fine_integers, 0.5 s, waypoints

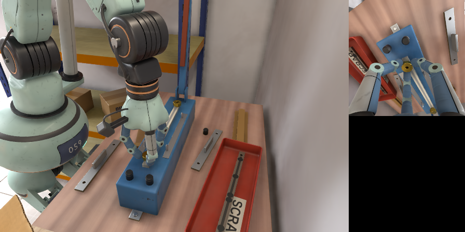R 388 -142 104, 0 0 -100, -62 79 0, 23, tips 0 -19 147, 17 9 148, -18 11 147. Base. Camera 570 -490 453, -28 79 -54, 94 33 1
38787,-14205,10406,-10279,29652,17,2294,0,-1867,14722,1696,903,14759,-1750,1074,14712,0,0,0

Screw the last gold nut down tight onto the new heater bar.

38745,-14207,10413,5858,30832,-7,476,0,-316,13912,-430,-161,13540,172,-153,13495,2,-7,-3
